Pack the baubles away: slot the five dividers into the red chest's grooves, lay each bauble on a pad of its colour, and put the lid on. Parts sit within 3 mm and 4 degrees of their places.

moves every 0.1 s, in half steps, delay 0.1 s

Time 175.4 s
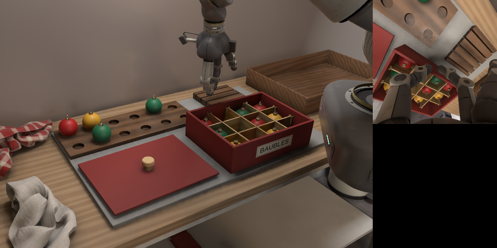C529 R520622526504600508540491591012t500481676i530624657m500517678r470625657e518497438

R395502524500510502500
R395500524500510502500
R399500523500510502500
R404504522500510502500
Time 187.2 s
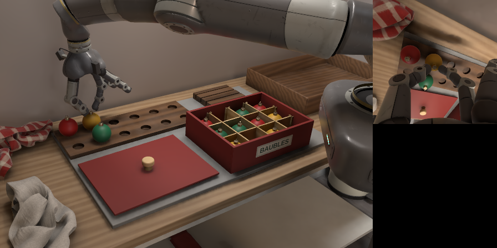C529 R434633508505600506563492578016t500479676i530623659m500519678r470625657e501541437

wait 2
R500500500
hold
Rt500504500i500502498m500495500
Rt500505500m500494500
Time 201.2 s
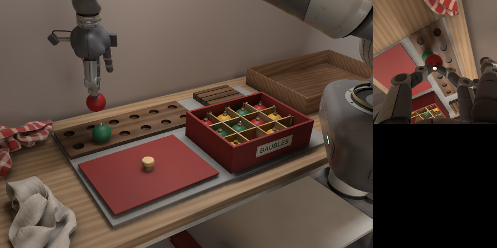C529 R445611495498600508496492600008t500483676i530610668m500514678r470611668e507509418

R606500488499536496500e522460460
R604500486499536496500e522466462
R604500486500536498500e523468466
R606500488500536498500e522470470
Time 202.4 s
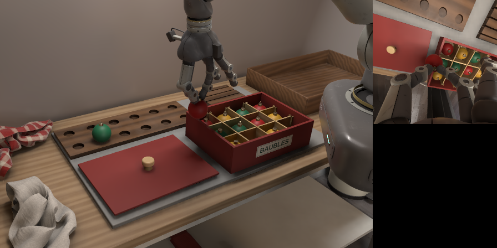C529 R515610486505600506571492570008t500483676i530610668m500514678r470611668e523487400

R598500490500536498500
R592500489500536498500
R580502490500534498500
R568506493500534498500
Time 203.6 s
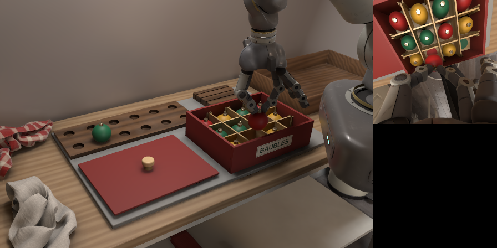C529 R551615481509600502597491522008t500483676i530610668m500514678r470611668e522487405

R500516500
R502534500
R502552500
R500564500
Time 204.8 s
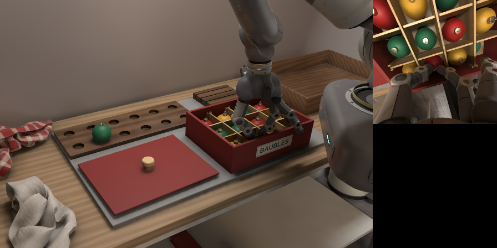C529 R552634481509600502597491522008t500483676i530610668m500514678r470611668e513497416

Rt500502499i500499500m500497499r500499501
Rt500501500m500499500r500499500
R500498500t500499500i500501500m500501500r500500499
R500496500i500501500r500501499
R500492500
R500480500r500501500
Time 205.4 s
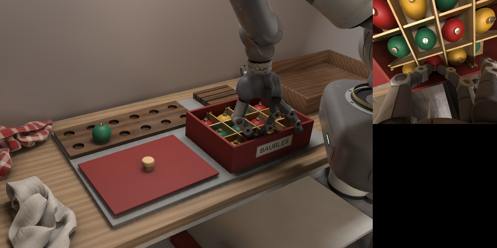C529 R552634481509600502597491522010t500482676i530611668m500516678r470610668e514497416

R496468501t500499500i500504497r500504497
R474454502500502502500i500509493m500501500r500509494
R448448504500506500500i500511491r500510493
R422462508500510500500i500510492r500509493e495512444
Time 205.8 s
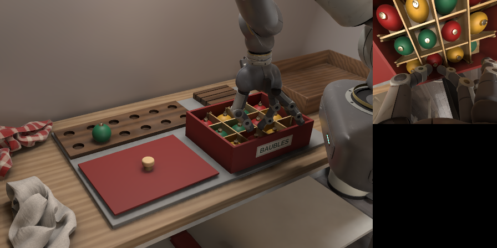C529 R549627482508600502597492522011t500482676i530614666m500515678r470615665e517493411

R400484511500512500500r500505496e481532455
R392496511500512500500i500504497r500503497e476538468
R392500511500512500500
R392500511500514500500r500501499
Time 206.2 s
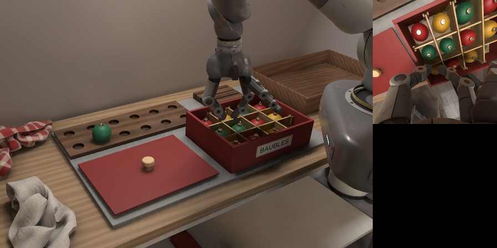C529 R529622483509600501599491513012t500481676i530624658m500516678r470624658e514498401

R392502511500512502500
R394502510498512502500
R394500510498512502500
R394500510500512502500
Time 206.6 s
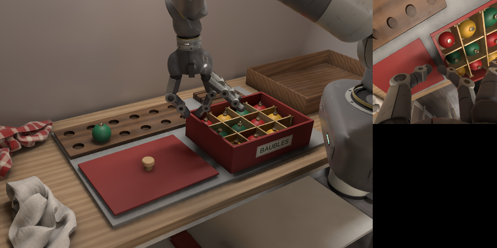C529 R505622486509600500600491503012t500481676i530625657m500516678r470625657e509507399

R394500510500514502500
R394500510500514502500
R394500510501512504500e480546521
R394500510501512504500e481546525
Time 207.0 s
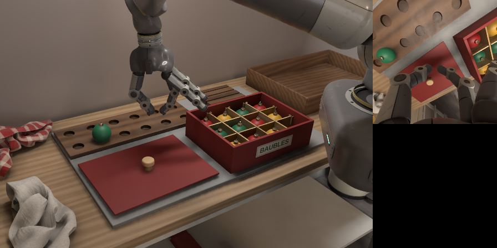C529 R481622488509600499599491493012t500481676i530625657m500516678r470625657e504516401

R394500510500512502500e481546535
R398502511500512502500e483548541
R406508511501510504500
R426514509499508504500
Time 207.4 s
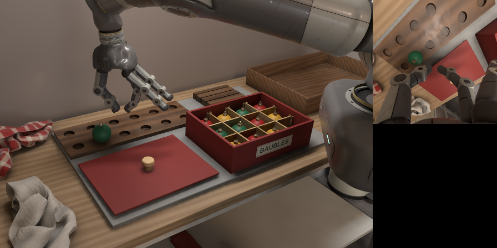C529 R457622490509600499598491483012t500481676i530625657m500516678r470625657e500527409

R446520506498508502500
R468522505
R486518503
R498508500
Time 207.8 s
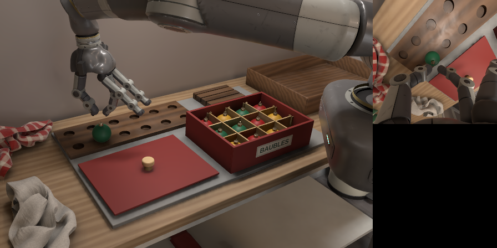C529 R445626491509600498597491478012t500481676i530625657m500516678r470625657e498535417

hold
hold
R502510500t500498500m500502500
R502520500
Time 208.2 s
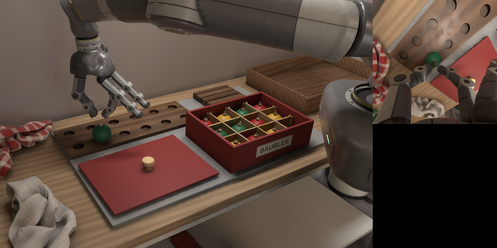C529 R444627491508600498597492478012t500481676i530625657m500516678r470625657e498536417

R502526502
R500526502
R500520500
R500512500
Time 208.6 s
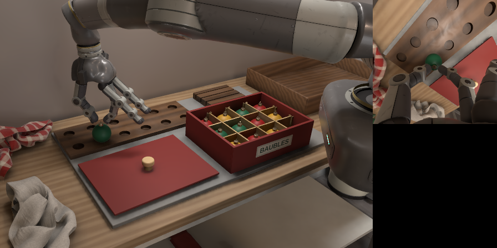C529 R445632491508600498597492478015t500479676i530625657m500518678r470625657e498538417

R500506500
hold
hold
hold
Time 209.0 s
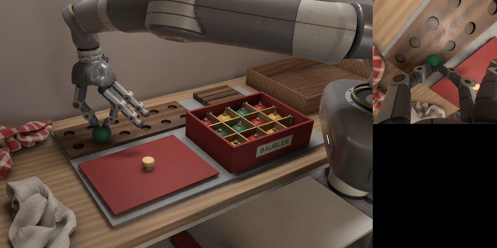C529 R445634491508600498597492478016t500479676i530625657m500518678r470625657e498539417

Rt500505500m500496500
hold
Rt500505500m500496500
Rt500502499m500498499r500499501
Ri500498502r500496504
Rt500502499i500497503m500497499r500495504
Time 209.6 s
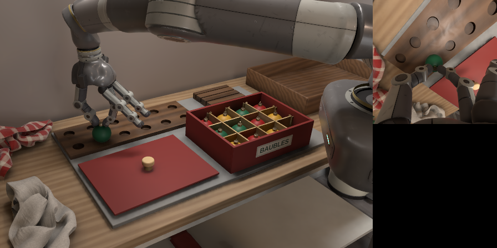C529 R445634491508600498597492478009t500483676i530625657m500515678r470625657e498539417

hold
Ri500497502
Rr500497502
Rt500503499i500497502m500495498r500496503
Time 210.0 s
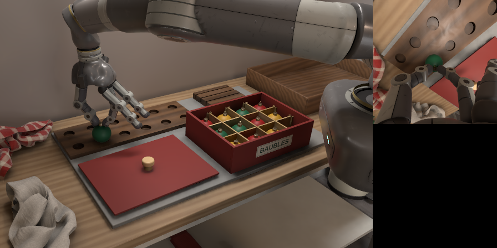C529 R445634491508600498597492478009t500483676i530621660m500515678r470620661e498539417

R502498500i500493505r500494505
Rr500494504
R500498500i500493505r500495504
R498498500i500495503r500496503
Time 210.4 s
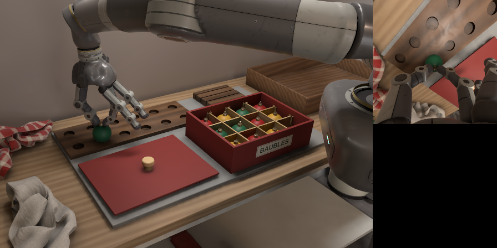C529 R445634491508600498597492478008t500483676i530615664m500515677r470614665e498539417

R500496500i500496503
hold
R500496500
R500496500
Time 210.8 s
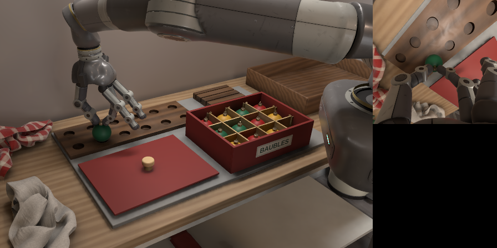C529 R445633491508600498597492478008t500483676i530610668m500515677r470610668e498539417

hold
hold
hold
R502488500
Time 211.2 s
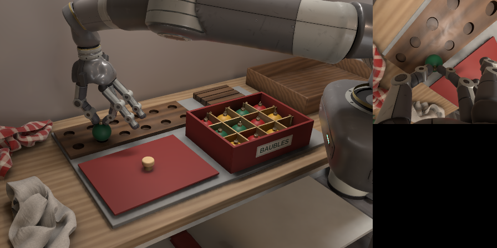C529 R445633491508600498597492478008t500483676i530610668m500515677r470610668e498538417

R508474500
R518450500
R529432502
R544424504
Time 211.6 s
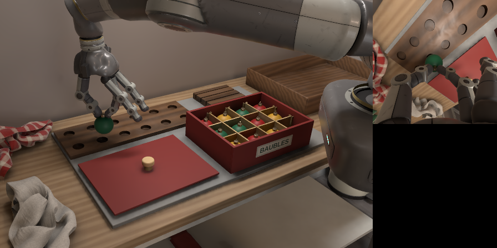C529 R448625491507600498597492478008t500483676i530610668m500515677r470610668e499534415

R557430505e514448472
R569448505e514454472
R579466504
R592484506
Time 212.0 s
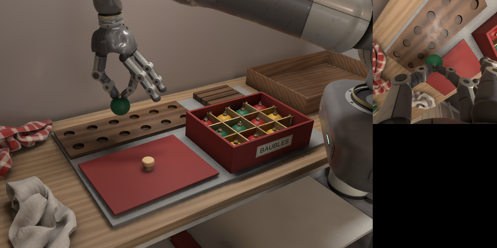C529 R461612492507600498597493478008t500483676i530610668m500515677r470610668e502522409

R600496508
R603500509
R602500507499500496500
R604500507
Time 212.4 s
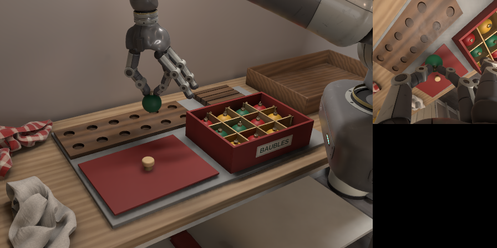C529 R483610494507600498597493478008t500483676i530610668m500515677r470610668e505512405

R604500507
R605500509e510478500
R605500509501500496500e509480504
R604502507e513478511
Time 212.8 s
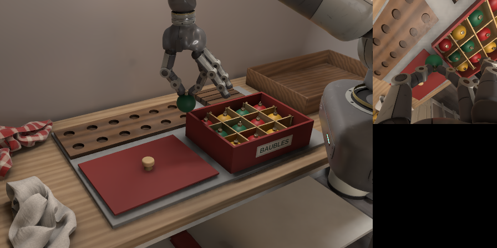C529 R507610495508600498597492478008t500483676i530610668m500515677r470610668e509506405

R604500507e514476517
R604498507e514476524
R602500507
R603500509
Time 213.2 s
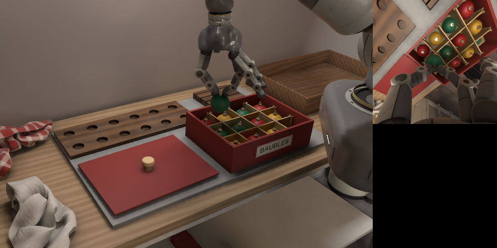C529 R530610497509600498597491478008t500483676i530610668m500515677r470610668e512500409

R603500509
R604500507499500496500
R602500505
R598500506
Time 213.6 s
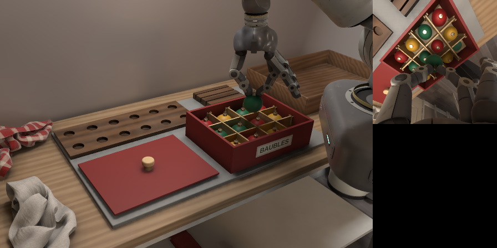C529 R553611498510599498597490478008t500483676i530610668m500515677r470610668e516494418

R592500508
R579502506
R564506504
R552514502
